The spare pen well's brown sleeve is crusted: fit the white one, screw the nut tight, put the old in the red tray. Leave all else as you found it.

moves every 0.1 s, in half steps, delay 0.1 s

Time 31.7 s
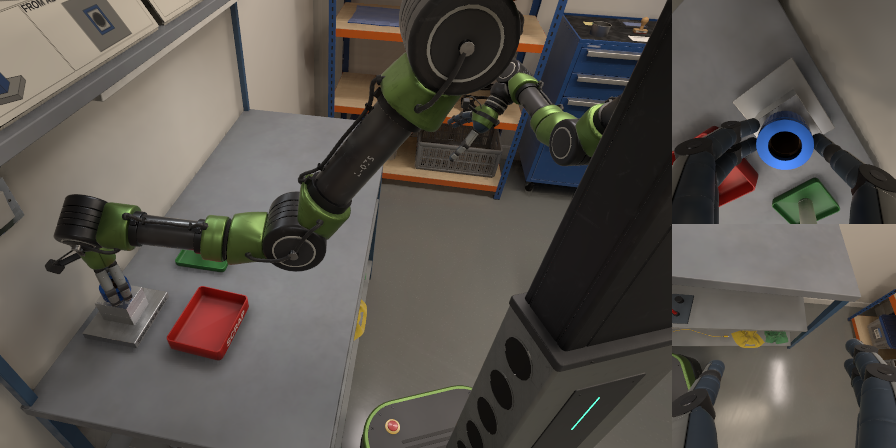C541 R597669542447579530515474595126t500425646i512574647m488574647e640620456 L392674397501600499446501584055t500538645i512466646m488466647e490620382

L502496500502642500500t500499500i500498500m500498500
L504496500502642498500
L504496500502642498500
L504496500502634498500t500496500i500504500m500505500
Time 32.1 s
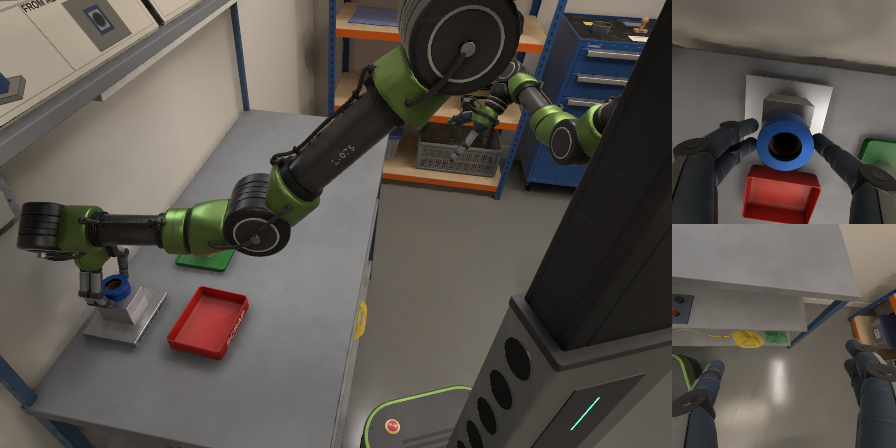C541 R597669542447579530515474595126t500425646i512574647m488574647e640620456 L392674397499600499526501597056t500538645i512464646m488464647e476610380

L504496500502596498500t500495500i500505500
L504496500502546498500t500500501m500505500
L504496498500472498500t500502500i500505500m500501500
L504496496500414500500t500489498i500507499m500509498
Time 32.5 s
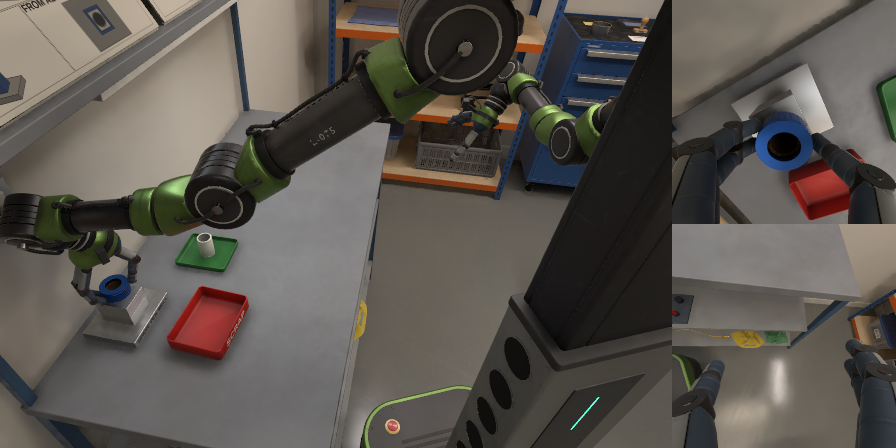C541 R597669542447579530515474595126t500425646i512574647m488574647e640620456 L392674397500600500569500572052t500536646i512468646m488467647e464598382

L504498498500374500500t500476494i500515497m500517496
L506496498500360500500t500468489i500522493m500523493
L504496498500356500500t500471490i500521494m500522494
L504496498500356500500t500472491i500522494
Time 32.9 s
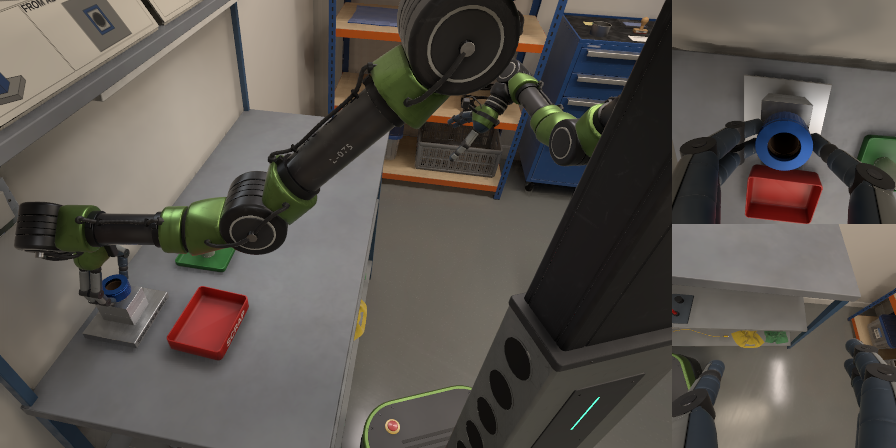C541 R597669542447579530515474595126t500425646i512574647m488574647e640620456 L392674397501600499508501600046t500533645i512470646m488469646e475609380

L504496498502356502500t500474492i500521494
L504496498500356502500i500520494m500521494
L504496498500356502500t500475493m500520495
L504496500500364502500t500481496i500515497m500515497
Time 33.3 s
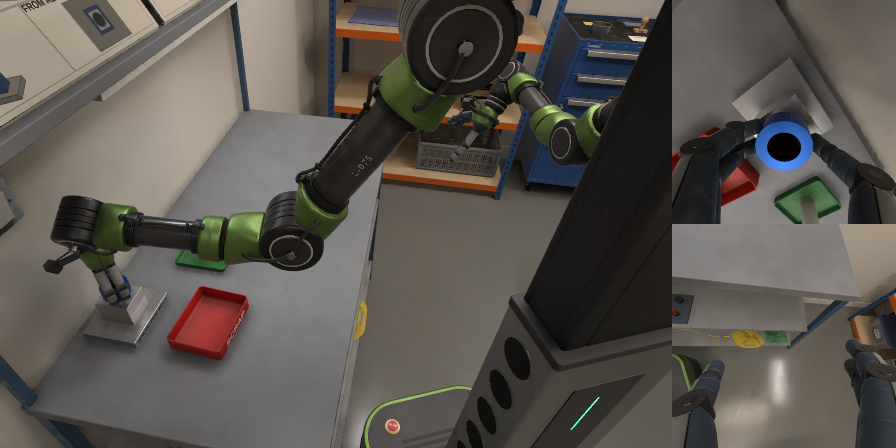C541 R597669542447579530515474595126t500425646i512574647m488574647e640620456 L392674397502600500431502573046t500534645i512470646m488470646e489620381

L504496500500404504500t500493499i500505499m500505499
L502496500500456504500t500501500i500499500m500499500
L502496500500530502500t500502500i500498500m500498500
L502498498500586502500t500503500i500497500m500497500
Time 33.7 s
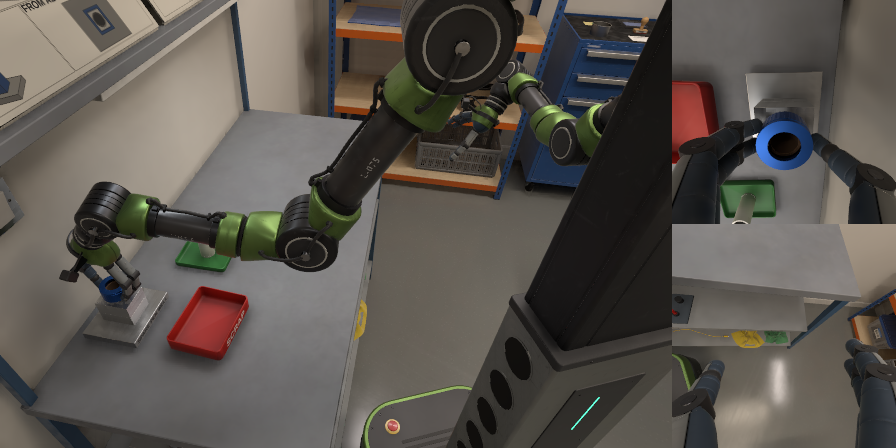C541 R597669542447579530515474595126t500425646i512574647m488574647e640620456 L392674397501600501405500531050t500536645i512469646m488468647e495623384

L502498498500624502500
L500498498500638502500
L500496498502642500500
L500496498502644500500
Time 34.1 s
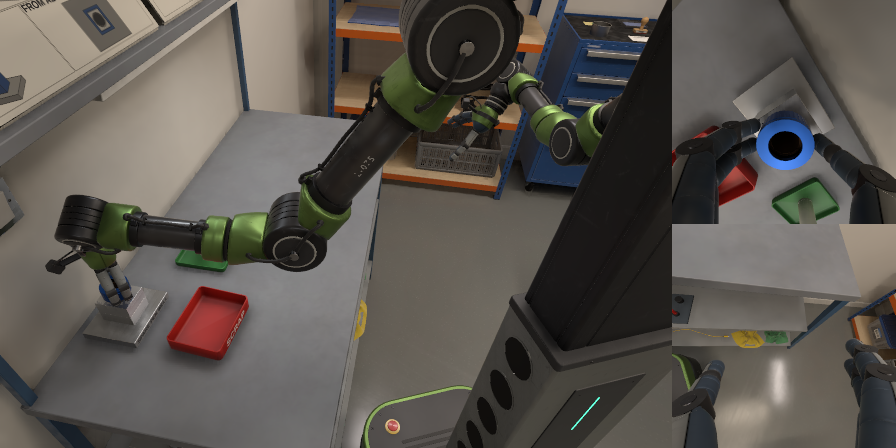C541 R597669542447579530515474595126t500425646i512574647m488574647e640620456 L392674397500600499446501584055t500538645i512466646m488466646e490621382

L500496500502644500500t500499500i500497500m500498500
L502496500502642500500
L502494498502642498500
L504494498502634498500t500496500i500504500m500504500
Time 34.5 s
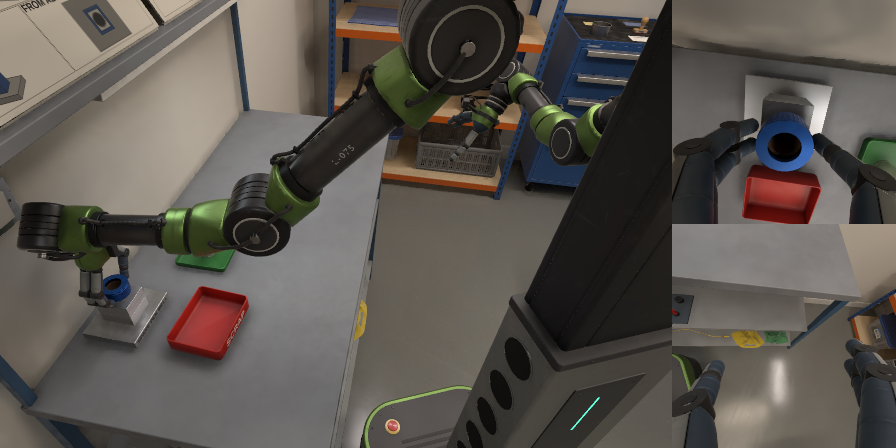C541 R597669542447579530515474595126t500425646i512574647m488574647e640620456 L392674397499600499526501597056t500537645i512464646m488465646e476610380

L504494500502596498500t500495500m500505500
L504496500500544498500t500500501i500505500m500505500
L504496498500472500500i500505500m500505500
L502494498500414500500t500489498i500507499m500508499
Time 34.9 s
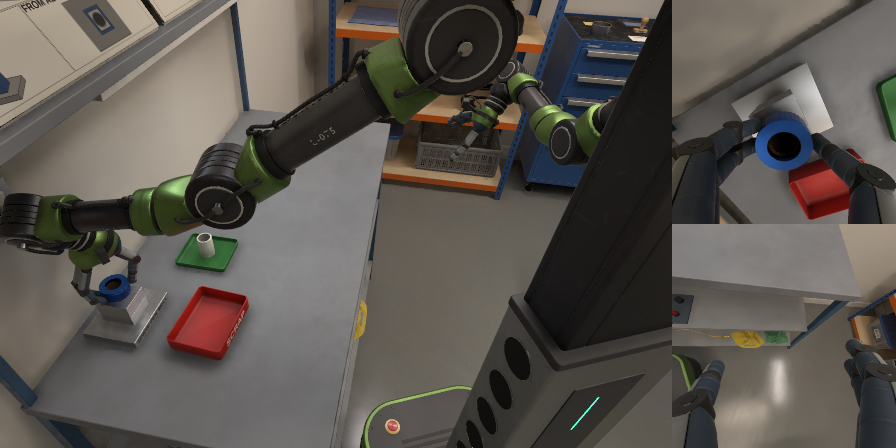C541 R597669542447579530515474595126t500425646i512574647m488574647e640620456 L392674397500600500569500572051t500536646i512468647m488468647e464598382

L504496498500374500500t500476493i500515496m500516496
L506494498500360500500t500468489i500521494m500522494
L504494498500356500500t500471490i500520494
L504492498502356500500t500472491i500521494
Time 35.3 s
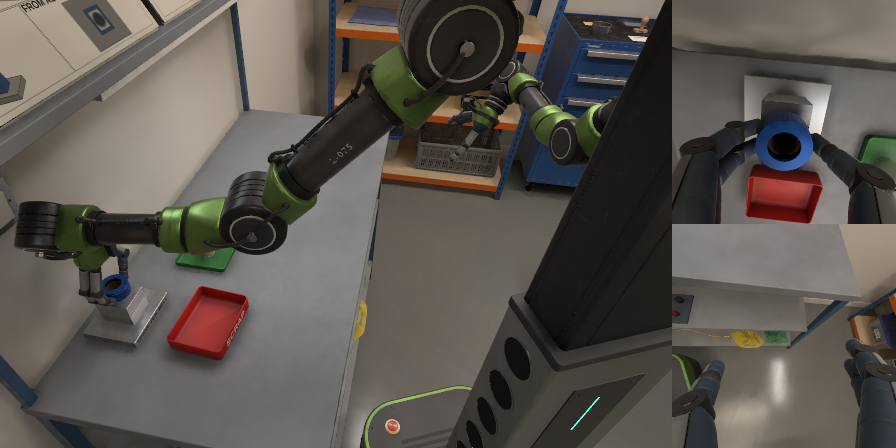C541 R597669542447579530515474595126t500425646i512574647m488574647e640620456 L392674397500600499508501600047t500534645i512470646m488470647e475610380

L504492498502354502500t500473492i500520495m500521494
L504492498502354502500t500474493
L504490498500356504500t500475493i500519495m500520495
L504490500500364504500i500518495
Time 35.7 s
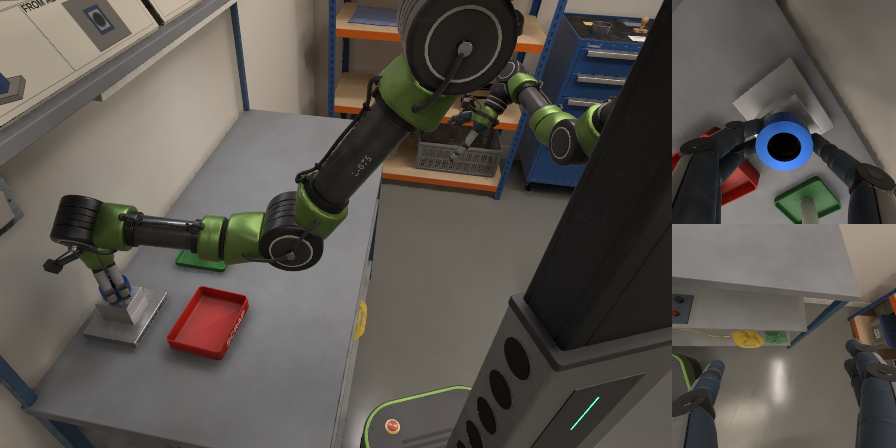C541 R597669542447579530515474595126t500425646i512574647m488574647e640620456 L392674397502600500431502573047t500534645i512470646m488470647e489620381

L502490500500402504500t500475493m500519495
hold
Lt500476494m500519495
hold
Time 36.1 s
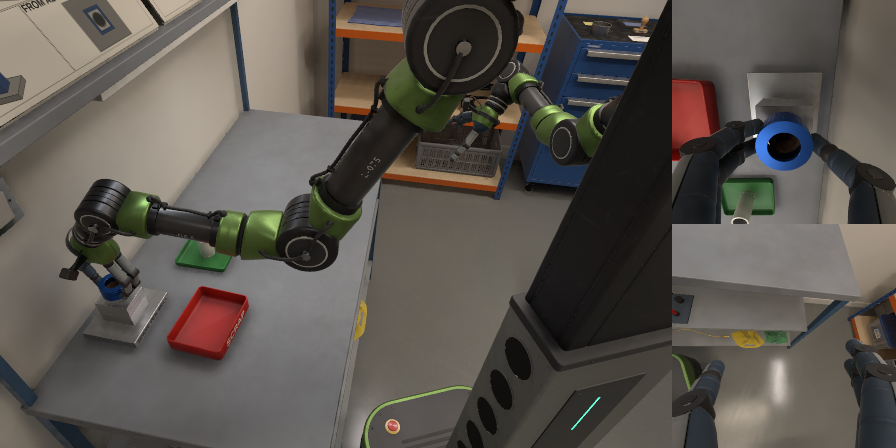C541 R597669542447579530515474595126t500425646i512574647m488574647e640620456 L392673397501600500404500528047t500534645i512470646m488470647e495623384

hold
hold
L504474498500508500500
L506454494500514500500
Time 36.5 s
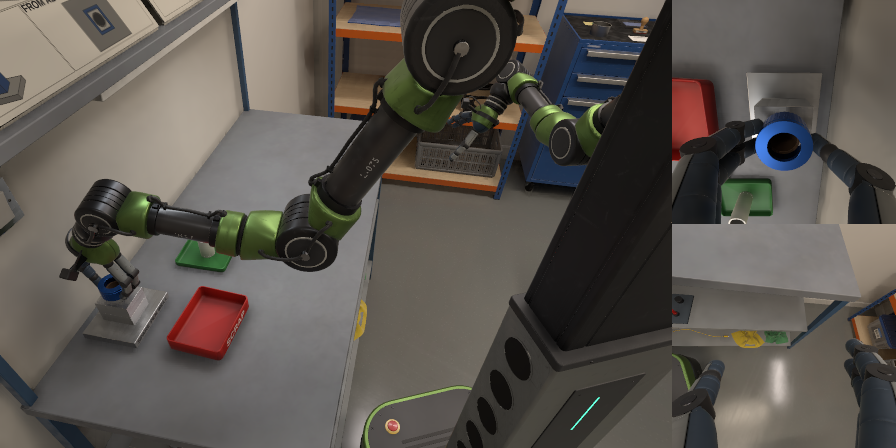C541 R597669542447579530515474595126t500425646i512574647m488574647e640620456 L392673397500600500404500528047t500534645i512470646m488470647e495623384

L511444470500524500500
L520454441500528500500
L531474407500530500500
L538492385500530500500
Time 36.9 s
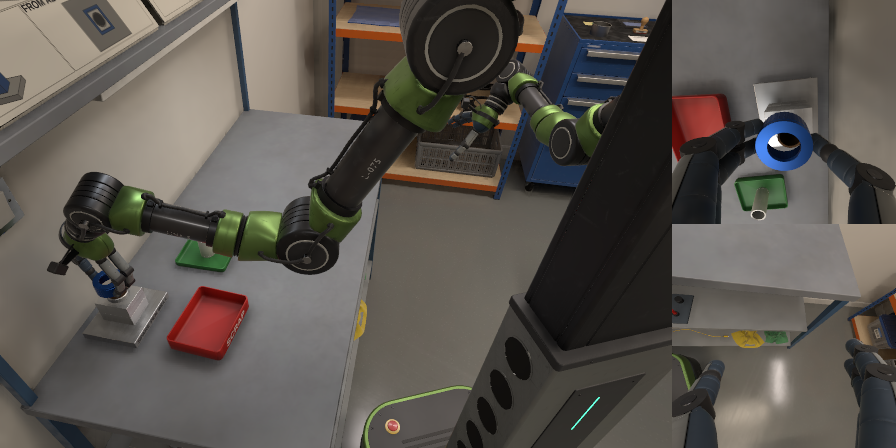C541 R597669542447579530515474595126t500425646i512574647m488574647e640620456 L394665391500600500408500540047t500534645i512470646m488470647e495624382

L542504373500532500500
L540512373500532500500
L538530387500534500500
L531550407502534500500
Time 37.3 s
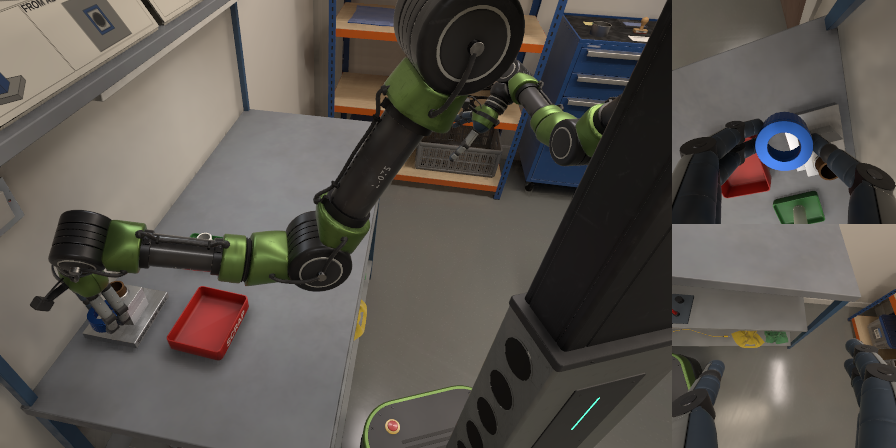C541 R597669542447579530515474595126t500425646i512574647m488574647e640620456 L400666370500600500417500556047t500534645i512470646m488470647e498625375

L524572437500532500500
L515584460500530500500
L509594482500528500500
L504592492500526500500
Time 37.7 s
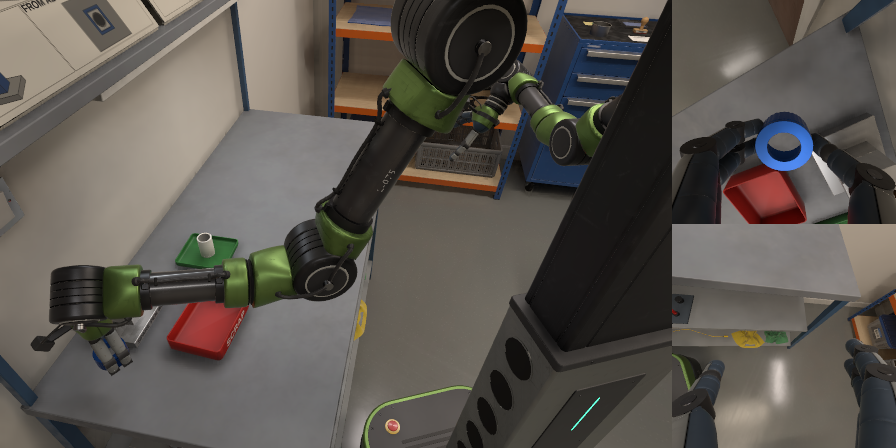C541 R597669542447579530515474595126t500425646i512574647m488574647e640620456 L403679360500600500430500571047t500534645i512470646m488470647e499625370

L502582498500522500500
L502564498500518500500
L502544498
L504530498t500483496i500513497m500514496
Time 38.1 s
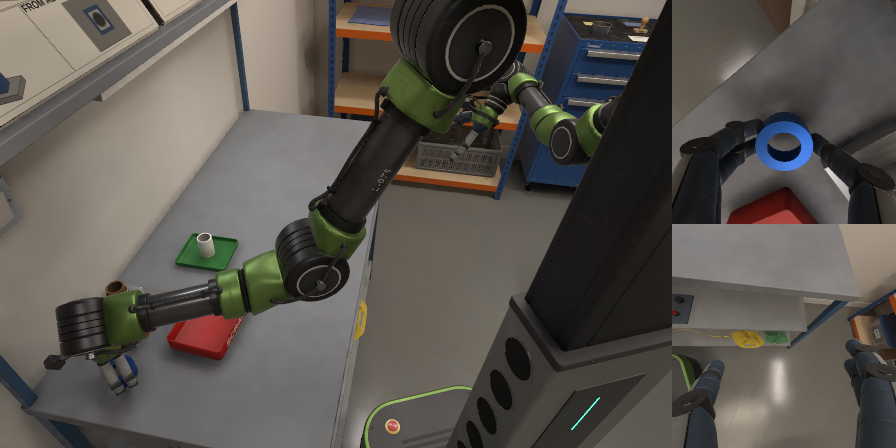C541 R597669542447579530515474595126t500425646i512574647m488574647e640620456 L403693359501600500439500579047t500534645i512470646m488470647e496623369

Lt500494499i500504499m500505499
L502504498500502502500t500501500i500499500m500499500
Lt500502500i500498500m500498500
Lt500503500i500497500m500497500
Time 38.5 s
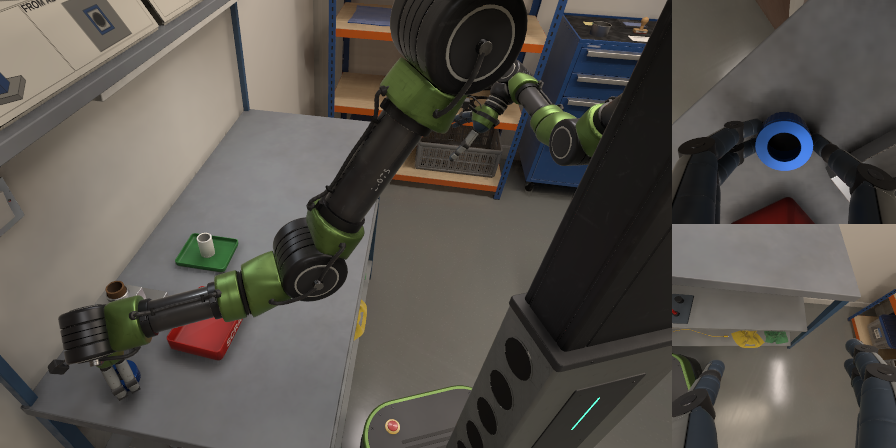C541 R597669542447579530515474595126t500425646i512574647m488574647e640620456 L404695359500600500440500580050t500536645i512468646m488468647e495623368

Lt500504500i500496500m500496500
Lt500509500i500490500m500491500
Lt500505500i500492500
hold
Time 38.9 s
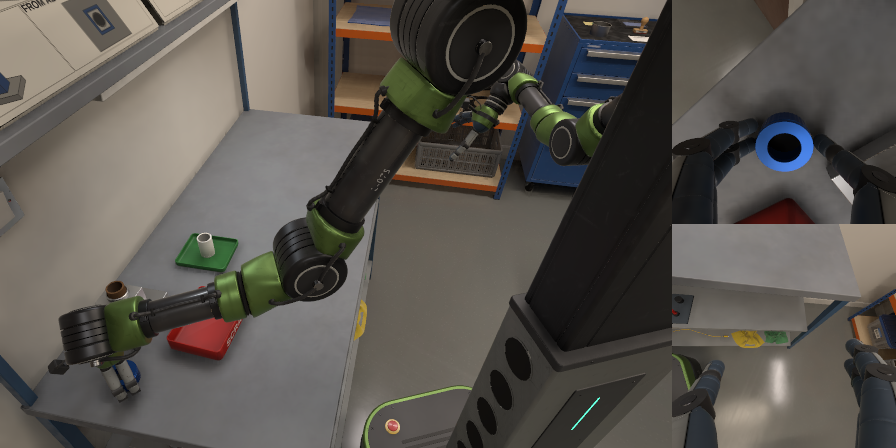C541 R597669542447579530515474595126t500425646i512574647m488574647e640620456 L404696359500600500441500581063t500542645i512462646m488462647e495623368

hold
L504476500498504504500
L504452500496510510500
L502426504493516516500
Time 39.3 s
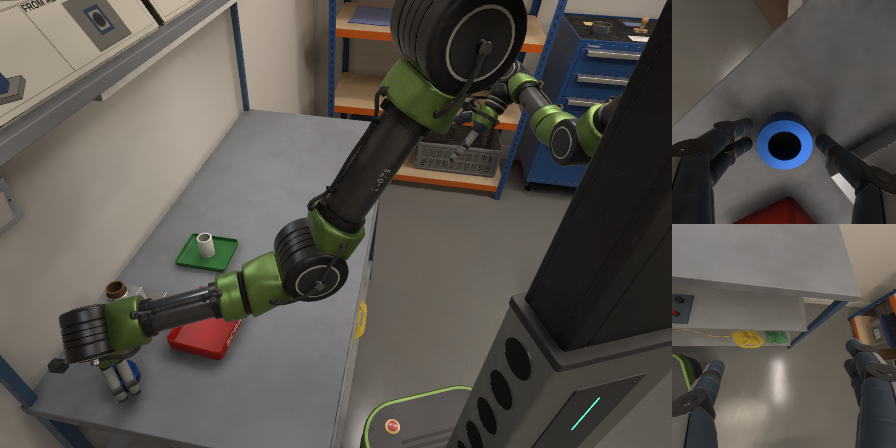C541 R597669542447579530515474595126t500425646i512574647m488574647e640620456 L404694359499600500442500581067t500543645i512459646m488458647e496623368

L504414510493520520500t500499500i500501500m500501500
L499416530493524524500t500495500i500503500m500503500
L496428550491528526500t500499500i500501500m500501500
L492444570489530528500
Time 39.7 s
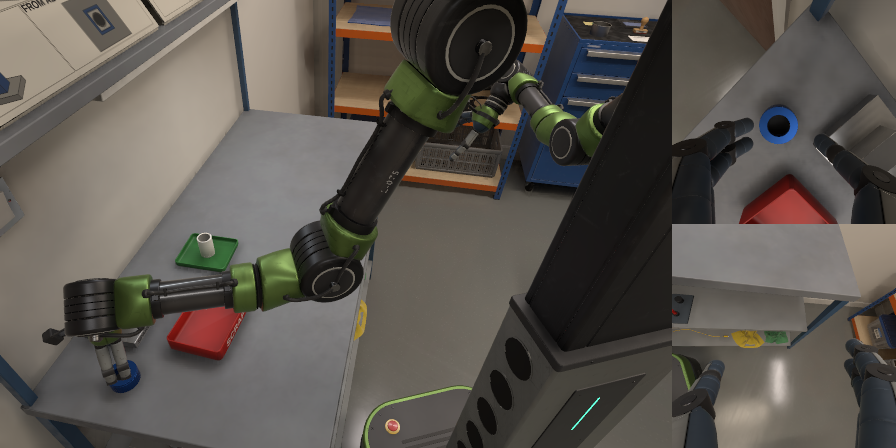C541 R597669542447579530515474595126t500425646i512574647m488574647e640620456 L403682361489599497450497587065t500542645i512459646m488459647e502626371

L489454580489530530500
L489462586489530530500
L489462588491532530500
L489464588491532530500
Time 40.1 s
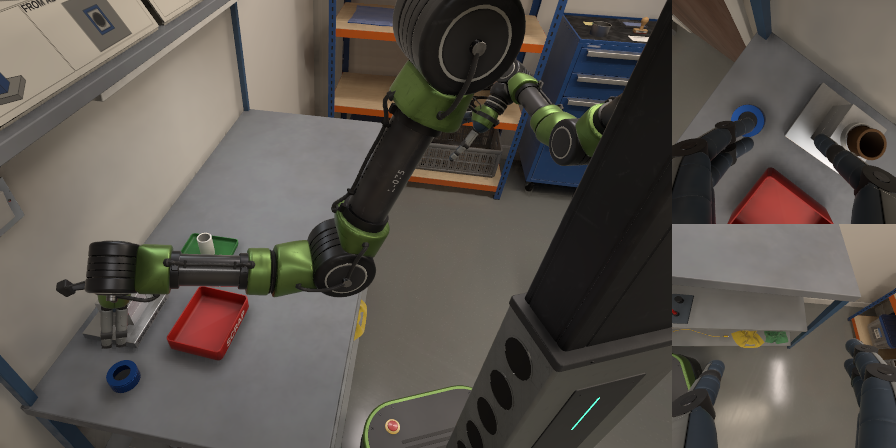C541 R597669542447579530515474595126t500425646i512574647m488574647e640620456 L401673376469595494469496595065t500542645i512460646m488460647e508629375

L489464586491532530500
L490466578491528528500
L492470570491526526500
L494476554493520520500
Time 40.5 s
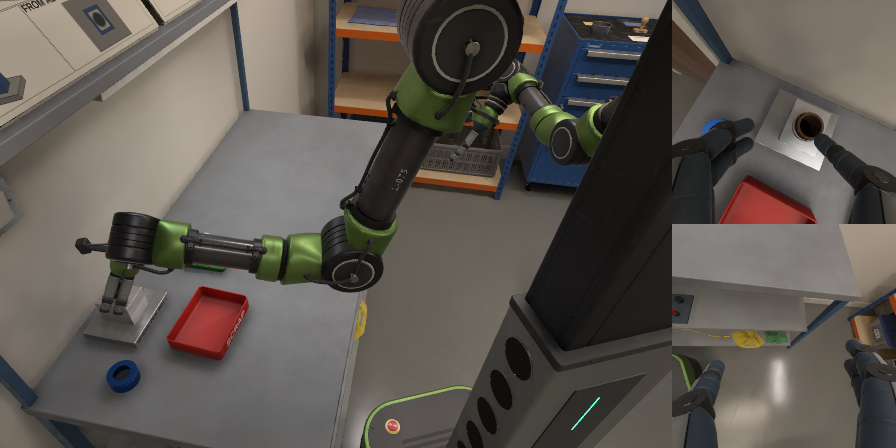C541 R597669542447579530515474595126t500425646i512574647m488574647e640620456 L398667390453588495487498599065t500542645i512460646m488460647e512630379

L497484538496514514500
L499490520498508508500
hold
hold
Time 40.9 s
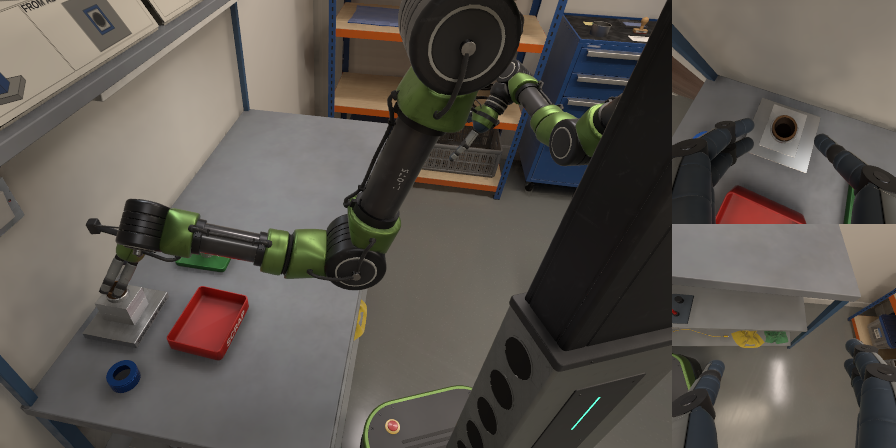C541 R597669542447579530515474595126t500425646i512574647m488574647e640620456 L397664397446584497495500600065t500542645i512460646m488460647e514631381

L502498498
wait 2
L496512498t500495500i500505500m500505500
L490528498
L484542497502500502500t500495500i500505500m500505500
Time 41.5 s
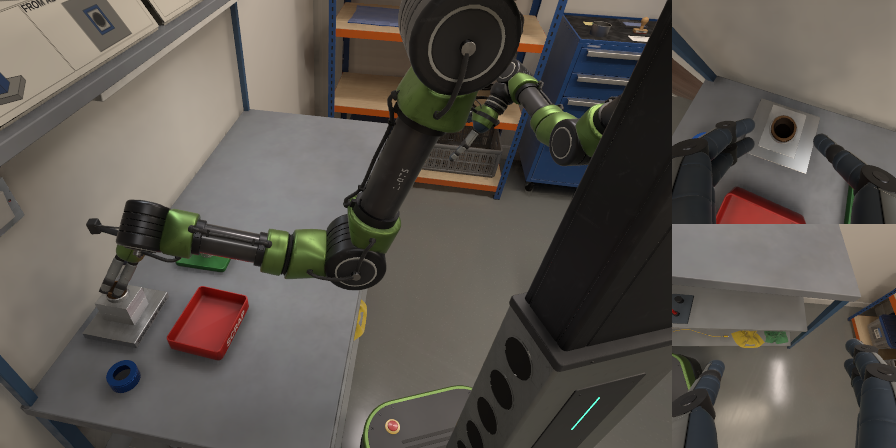C541 R597669542447579530515474595126t500425646i512574647m488574647e640620456 L397665397445584497495500600060t500539645i512462646m488462647e514631381

L482544497t500499500i500501500m500501500
L484542497t500493499i500505499m500505499
L486536498t500497500i500502500m500503500
L492524498t500494500i500505500m500505500
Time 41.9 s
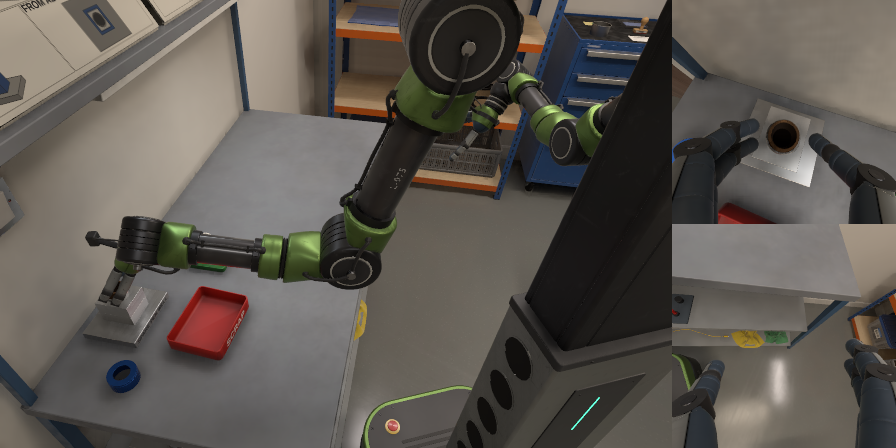C541 R597669542447579530515474595126t500425646i512574647m488574647e640620456 L394673397445583498496499600050t500534645i512467646m488466646e512630381

Lt500501501i500500501m500500501
hold
Lt500497500i500504500m500504500
Lt500488500i500512500m500512500
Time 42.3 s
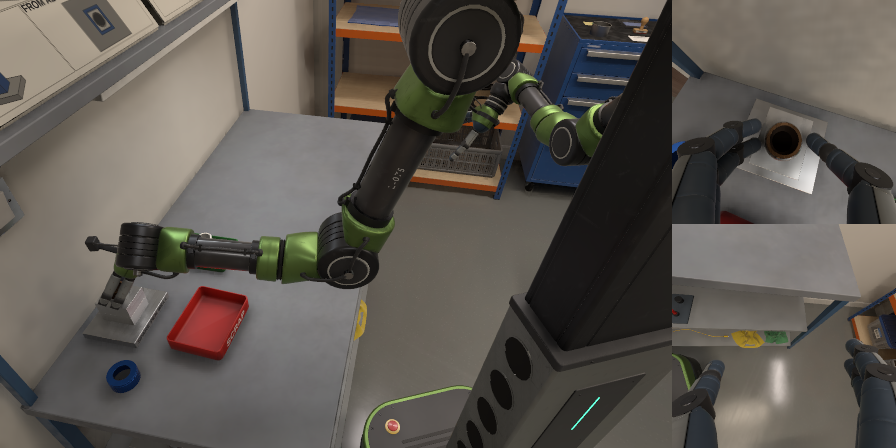C541 R597669542447579530515474595126t500425646i512574647m488574647e640620456 L393675397445583498495499600048t500533645i512468647m488468647e511630381

Li500512500m500512500
Lt500488500i500512500m500512500
Lt500495498i500503499m500506498
Lt500485493i500509495m500515494
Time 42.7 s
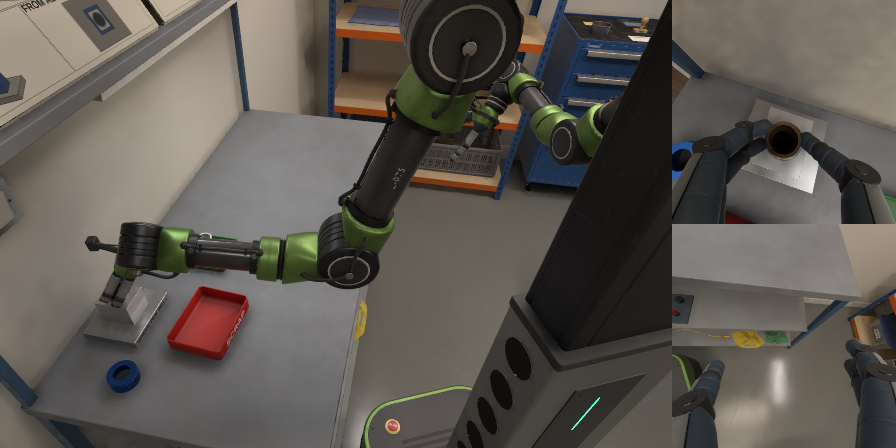C541 R597669542447579530515474595126t500425646i512574647m488574647e640620456 L393675397445583498495500600031t500524646i512478647m488474648e511630381

Lt500475487i500518492m500523490
Lt500477490i500517494m500522492
Lt500485494i500511496m500517494
L502492498m500517495
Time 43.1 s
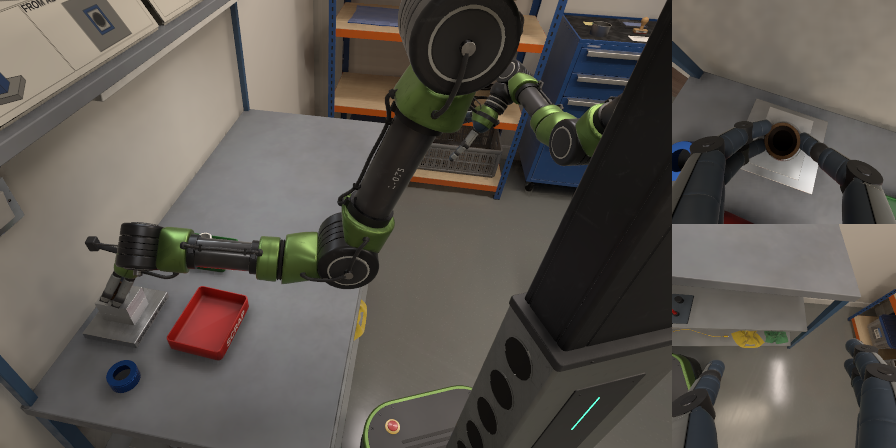C541 R597669542447579530515474595126t500425646i512574647m488574647e640620456 L393675397445583498495500600028t500522644i512479646m488475646e511630381

L502484498
L502468500
L502452500t500482493i500514495m500519494
L504440498t500479492i500517494m500518494
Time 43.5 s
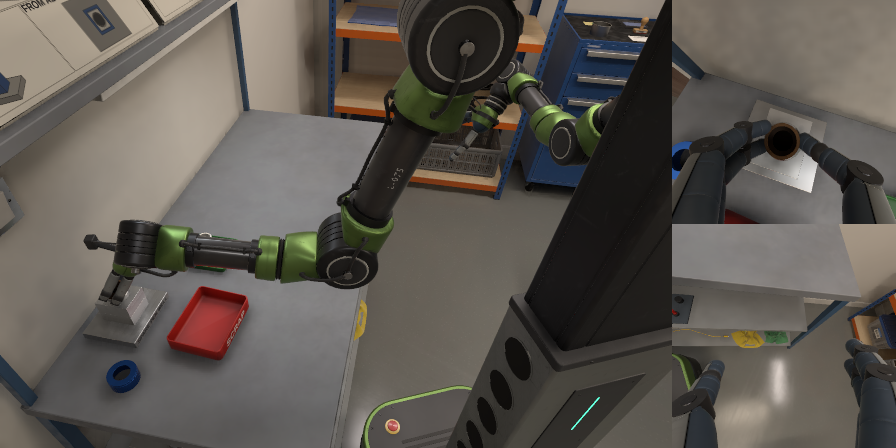C541 R597669542447579530515474595126t500425646i512574647m488574647e640620456 L393673397445583498495500600027t500522643i512478646m488477646e511630381

L504442498t500481492i500516494m500516494
L502446498t500485495i500512496m500513496
L500454498
L502470498
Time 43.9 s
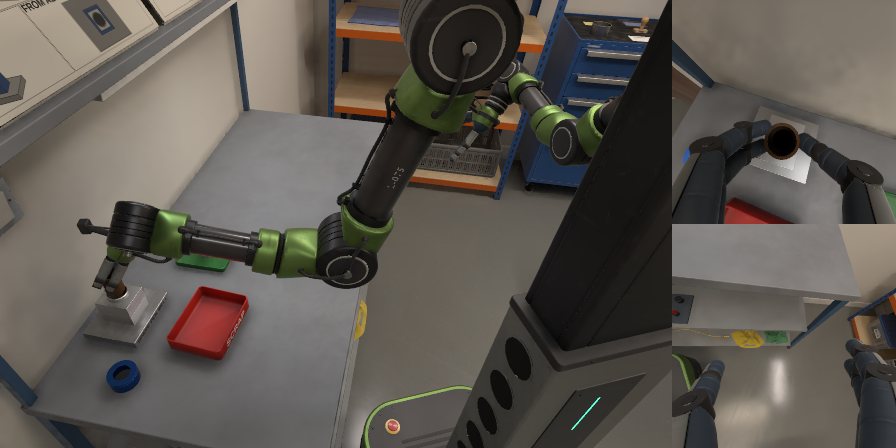C541 R597669542447579530515474595126t500425646i512574647m488574647e640620456 L393663397445583498495499600027t500522643i512478646m488477646e510630381

L502484498
hold
hold
hold
hold
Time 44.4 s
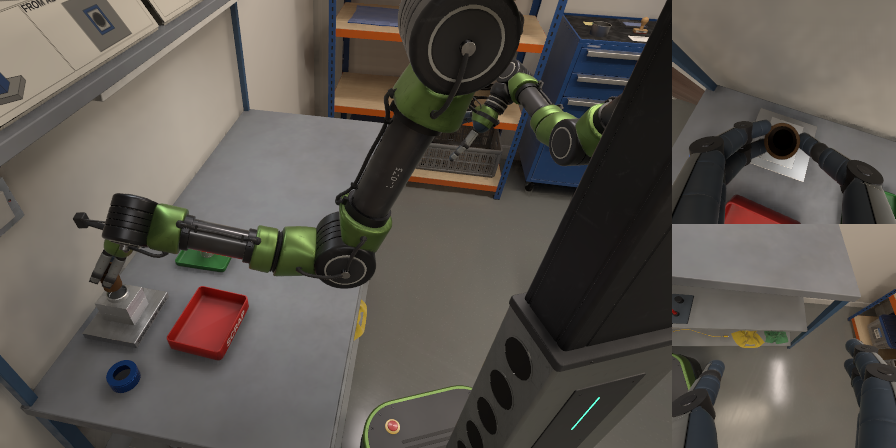C541 R597669542447579530515474595126t500425646i512574647m488574647e640620456 L393661397445583498495499600027t500522644i512478646m488477646e510630381

L524500497498504500500
L548502494498510498500
L580506489496516496500
L600508487496520496500
L613514486496524494500
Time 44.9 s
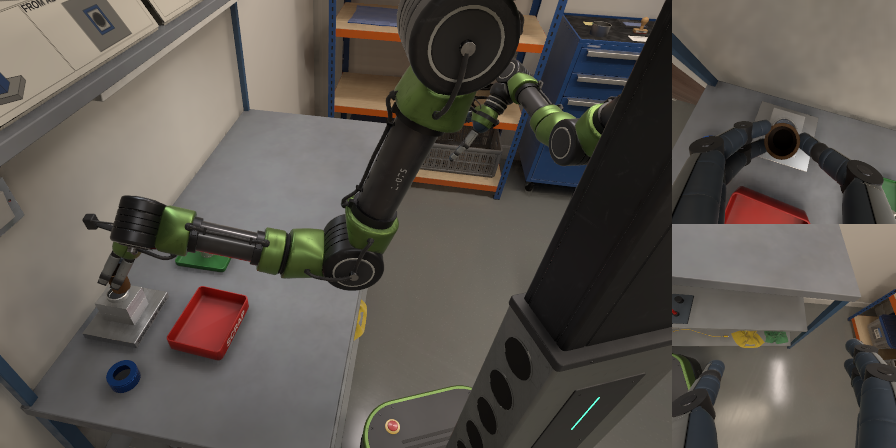C541 R597669542447579530515474595126t500425646i512574647m488574647e640620456 L399662396446584499500501600027t500522644i512478646m488477646e514631380

L617520486496524494500t500482493i500515495m500515495
L615530486496524494500t500480492i500517494m500517494
L610538487496524494500t500477490i500519493m500520493
L598544487496522494500
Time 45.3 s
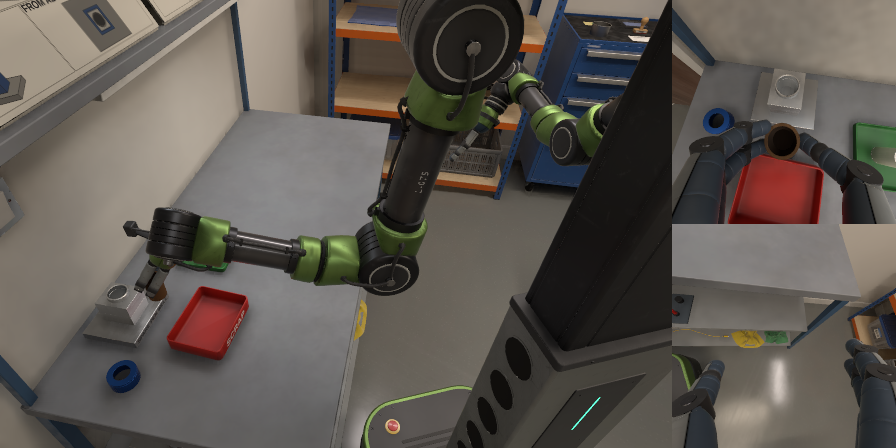C541 R597669542447579530515474595126t500425646i512574647m488574647e640620456 L418665394448585505514503599027t500522644i512478646m488477646e529634380

L584542489496518496500t500475490i500521492m500522492
L566536492498514496500t500481493i500517494m500518494
L548526496498510498500t500484495i500515495m500515495
L528516497
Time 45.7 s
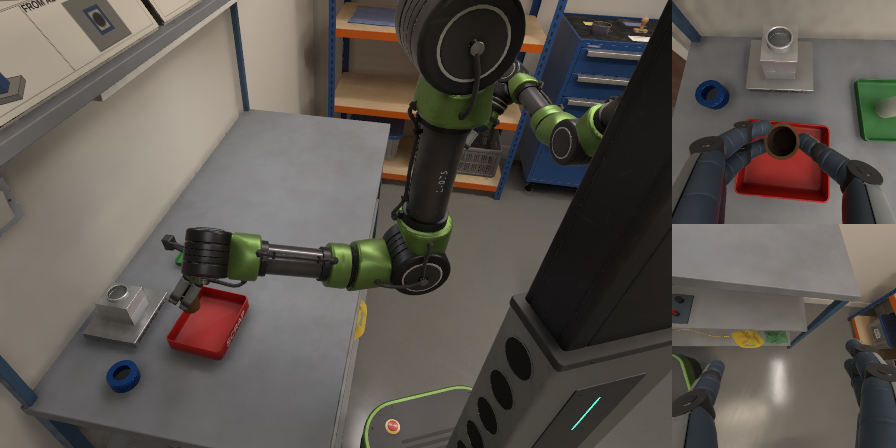C541 R597669542447579530515474595126t500425646i512574647m488574647e640620456 L433672392451587508525505597026t500521643i512478645m488477646e541634381

L512506496
L504500496500500498500
hold
L500498498
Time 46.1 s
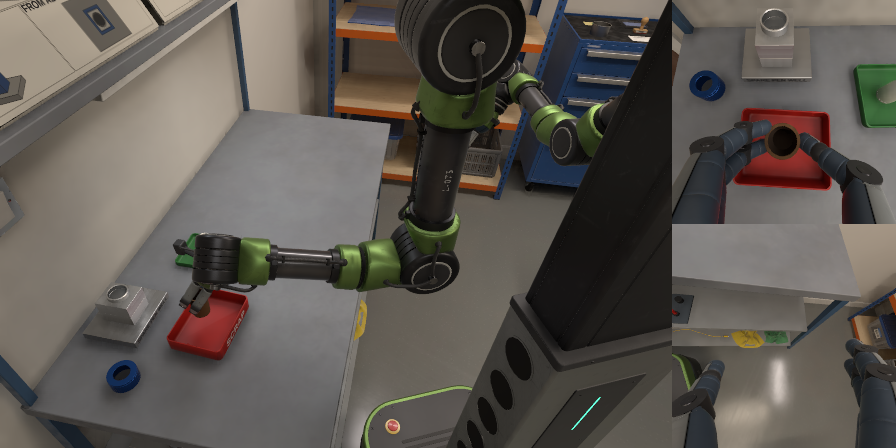C541 R597669542447579530515474595126t500425646i512574647m488574647e640620456 L437674392452587509527505596027t500522644i512479646m488477646e543634382

hold
hold
hold
L500500498
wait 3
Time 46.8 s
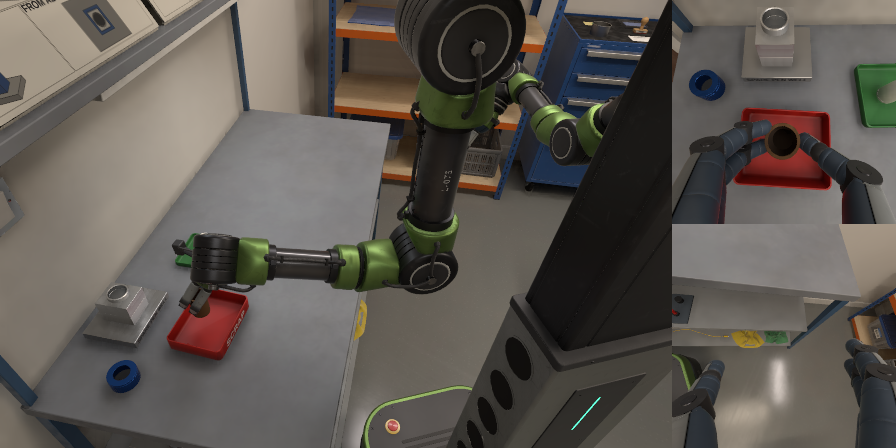C541 R597669542447579530515474595126t500425646i512574647m488574647e640620456 L436674392452587509527505596027t500522644i512479646m488477646e543634382

L502520498
L502538498
L502552498
L500548498
L500538498
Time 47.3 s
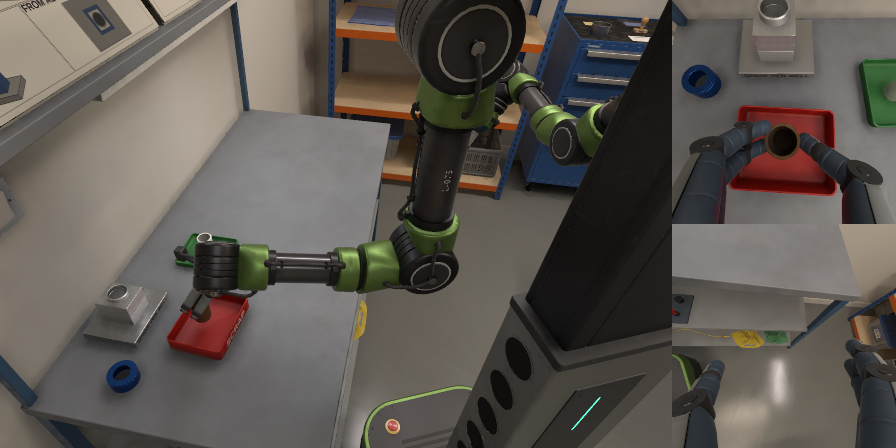C541 R597669542447579530515474595126t500425646i512574647m488574647e640620456 L436679392452588509527505596027t500522644i512479646m488477646e543634382

L502528500t500487496i500511497m500511497
L502516500t500496499i500504499m500504499
L502506500500502502500t500501500i500499500m500499500
L502500498t500502500i500498500m500498500
